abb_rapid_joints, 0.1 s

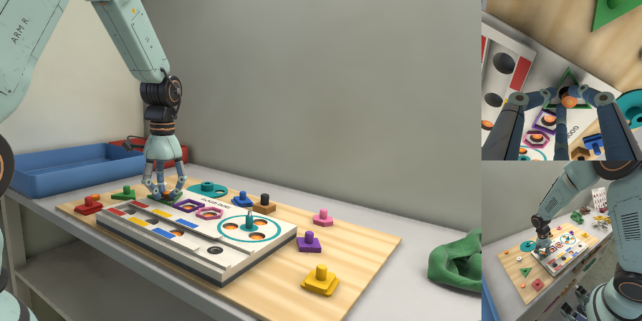R joints -13 14 116 -4 39 15, 389 93 840, 0 0 -100, 100 1 0, 23, tips 0 -18 146, 18 10 146, -18 10 147. Torso joints 164. Base. Camera -139 -562 1130, 76 60 -24, 62 -78 3
MoveAbsJ [-12.9,13.6,116.3,-3.8,39.3,15.3], vmax, fine, tool0;
g_MoveTo 23.3;
Set_thumb [0.0,-17.6,145.8];
Set_index [18.2,9.7,146.4];
Set_middle [-18.4,9.5,146.5];
Set_torso [164.1];
Set_base [0.0,0.0,0.0];

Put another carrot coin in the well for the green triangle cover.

MoveAbsJ [-12.9,13.7,116.3,-3.9,39.4,15.5], vmax, fine, tool0;
g_MoveTo 19.7;
Set_thumb [0.0,-17.4,145.7];
Set_index [15.5,9.1,145.6];
Set_middle [-15.6,9.0,145.7];
Set_base [-0.1,-0.2,0.0];
